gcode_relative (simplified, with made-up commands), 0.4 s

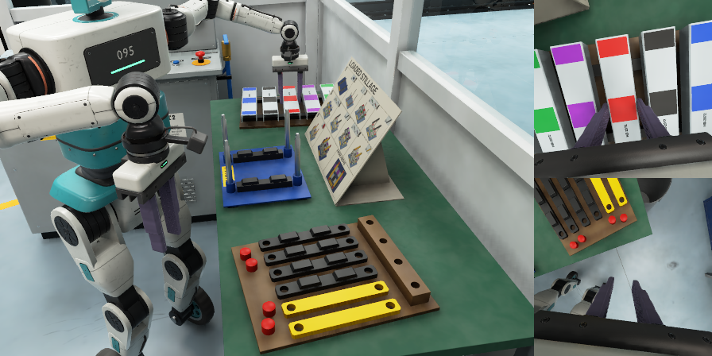R 499 -261 1038, 0 0 -100, 24 -97 0, 38. L 159 691 868, 0 0 -100, -81 -58 0, 56. Base. Camera 996 -640 1539, -49 68 -55, 82 57 -4

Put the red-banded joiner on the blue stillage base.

T2 G91 G1 X0.3 Y-0.1 Z9.2 A0.0 B0.0 C0.0 S45.7
